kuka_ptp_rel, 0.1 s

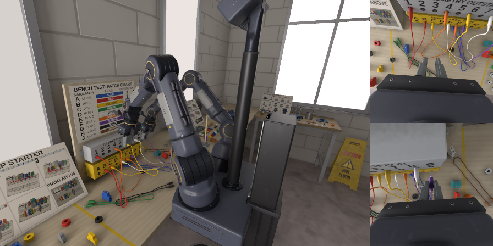R joints -16 48 -16 85 -21 29 20, 625 -163 187, 38 0 -92, 0 -100 0, 11. L joints -40 37 -25 97 -13 42 26, 517 77 263, 26 0 -96, -1 -100 0, 21. Torso joints 583. Base. Camera -167 678 679, 47 -82 -32, -86 -51 4

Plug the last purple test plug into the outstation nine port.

R: PTP_REL {A1 0.01, A2 0.22, A3 -0.03, A4 -0.07, A5 0.00, A6 -0.14, A7 0.06}
R: GRIP(0.0)
